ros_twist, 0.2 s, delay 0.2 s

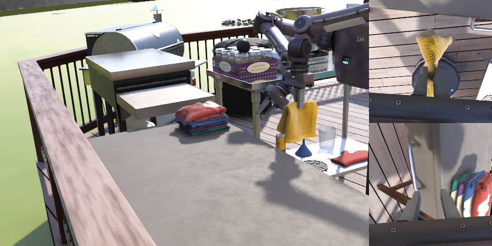R 497 -134 847, 74 -1 -67, 67 0 74, 34. L 487 100 942, 0 0 -100, 0 -100 0, 9. Base. Camera 1440 1338 1375, -35 -89 -30, -92 39 -7

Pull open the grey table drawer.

right_twist: {linear: {x: 0.033, y: 0.018, z: -0.103}, angular: {x: 0.00, y: -0.16, z: 0.00}}
right_gripper: {position: 0.031}
left_twist: {linear: {x: 0.000, y: 0.000, z: 0.000}, angular: {x: 0.00, y: 0.00, z: 0.00}}
left_gripper: {position: 0.005}
cmd_vel: {linear: {x: 0.000, y: 0.000}, angular: {z: 0.00}}
